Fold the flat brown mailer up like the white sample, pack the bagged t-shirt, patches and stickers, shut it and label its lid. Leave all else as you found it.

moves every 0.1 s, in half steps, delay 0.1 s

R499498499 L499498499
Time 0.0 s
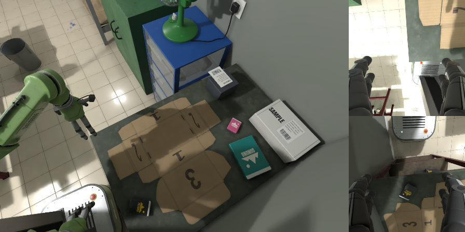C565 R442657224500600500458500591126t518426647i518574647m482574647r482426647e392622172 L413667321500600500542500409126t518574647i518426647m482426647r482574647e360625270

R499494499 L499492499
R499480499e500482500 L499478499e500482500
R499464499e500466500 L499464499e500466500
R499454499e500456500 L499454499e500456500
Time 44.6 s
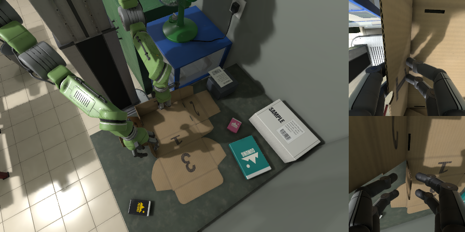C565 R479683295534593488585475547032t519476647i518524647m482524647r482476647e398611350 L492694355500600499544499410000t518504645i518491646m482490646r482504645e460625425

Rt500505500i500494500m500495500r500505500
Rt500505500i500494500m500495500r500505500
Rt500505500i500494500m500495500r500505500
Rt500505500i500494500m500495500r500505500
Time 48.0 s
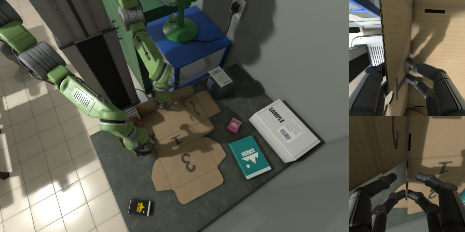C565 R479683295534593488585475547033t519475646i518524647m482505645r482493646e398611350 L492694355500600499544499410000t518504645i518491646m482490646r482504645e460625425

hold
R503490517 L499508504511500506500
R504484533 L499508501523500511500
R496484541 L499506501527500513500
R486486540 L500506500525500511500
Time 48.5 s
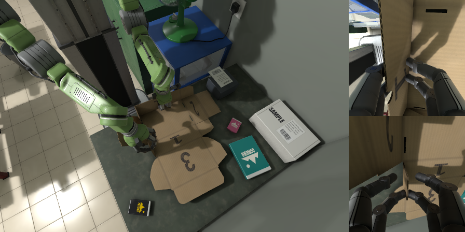C565 R479681299534593488585475547033t519475646i518524647m482505645r482493645e397611351 L492694355495600508544510411000t518504645i518491646m482490646r482504645e462626420

R480492542 L500506500525500511500t500484491i500526485m500529484
R479496544 L500506500527500513500
R481500547 L500506497524500513500
R480506548 L499504496523498511500
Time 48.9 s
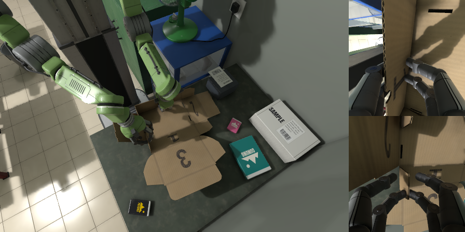C565 R476678307534593487585476547033t519475646i518524647m482506646r482493645e392611357 L492694355487595527541530414000t518504644i518491646m482488647r482502645e468625409

R481510547 L499504499514498509500i500527485r500476485
R480516545 L499504499
R480524545 L497504500500498500500
R480530542
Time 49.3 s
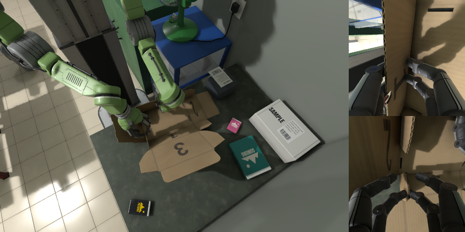C565 R472679315534593486585476547033t519475646i518524647m482507646r482494645e385611361 L492694355483592535539539417000t518504644i518491646m482488647r482502645e471623402

R483536537
R487540530
R490542524
R491540520 Lm500531482
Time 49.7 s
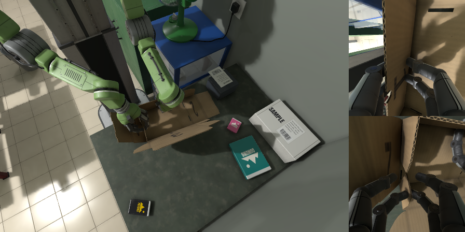C565 R470683321535593486585475547033t519475646i518524647m482509647r482497642e381612364 L492694355483592535540539417000t518504644i518491646m482488647r482502645e471623401

R494534511 L499504499
hold
hold
hold
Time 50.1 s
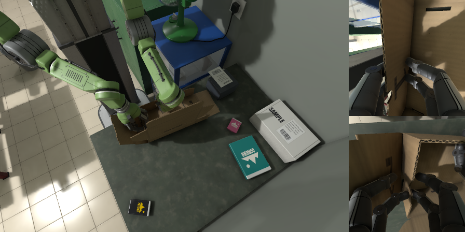C565 R469686323535593487585475547033t519475646i518524647m482510647r482498642e380613364 L492694355483592535540539417000t518504644i518490646m482489646r482503645e471623401

Rt499508501i500491500
Rt499524495i500481493
Rt500530487i500481493
Rt500530484i500481492
Rt500527482i500483491
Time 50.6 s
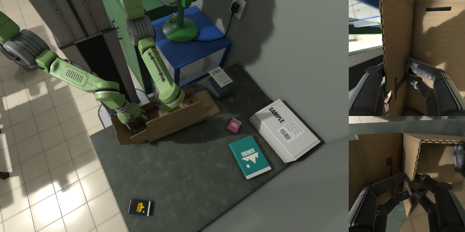C565 R469686323535593487585475547000t518494643i518510643m482510647r482498642e380613364 L492694355483592535540539417000t518504644i518490646m482489646r482503645e471623401

Rt500525483
Rt500524483i500481490
Ri500478489
hold
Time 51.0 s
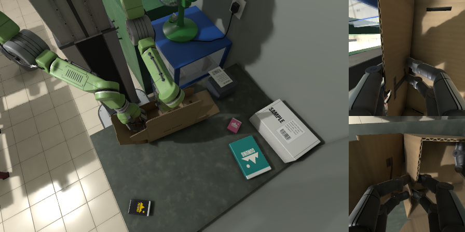C565 R469687323535593487585475547000t518502639i518514644m482510647r482498642e380613364 L492694355483592534541539417000t518504644i518490646m482489646r482503645e471623402

hold
R494508489504498501500 L490504496489498494500
R489508477504496501500 L482502487476496487500
R483508469501494501500 L470500479470496484500t500486492i500528484m500531481r500475485
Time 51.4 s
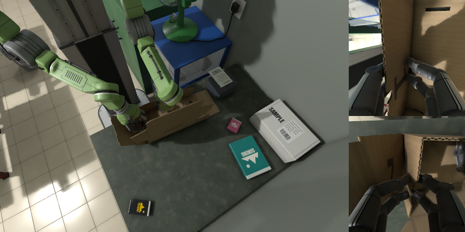C565 R468687321535593488584475548000t518503639i518515644m482510647r482498642e380613364 L492694354485595529543532415000t518504644i518490646m482489646r482503645e470624404

R475510460501492501500 L463500469470494484500
R470510456503492503500 L461500460480492491500
R470510453503492503500 L459500456492492497500i500527485m500529484
R470510453501492501500 L462502453497492500500
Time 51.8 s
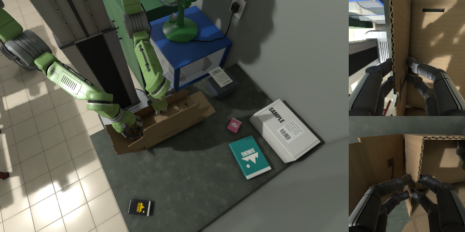C565 R464687313535593490581475553000t518503639i518516644m482510647r482498642e381613364 L485693348493599513549515414000t518504644i518491646m482490645r482503645e466625412

R472510452501492501500 L462502453499492501500
R472510455501492501500 L462500453499492501500
R472510455503492503500 L461500455499492501500
R472510457503492503500 L463502457497492500500
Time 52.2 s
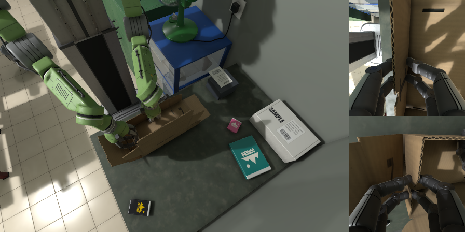C565 R459687303537593492578474558000t518504639i518516644m482510647r482498642e382614362 L478693338492599512554515417000t518504645i518491646m482490645r482503645e467625407

R472508457500492503500 L463502457497492500500
R472508457500492503500 L463500457500492500500
R473510459501492501500 L463502457500492500500
R477510466501494501500 L470502465499494501500
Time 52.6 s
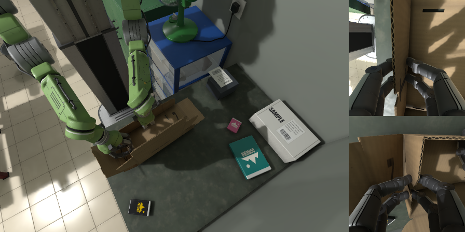C565 R454687293536593494574475562000t518504639i518516644m482510647r482498642e385614358 L470693330492599512559514420000t518504645i518491646m482490645r482503645e467624399

R483510477503496503500 L477500474499496501500
R490508490 L486500486
L494502494497498500500
hold
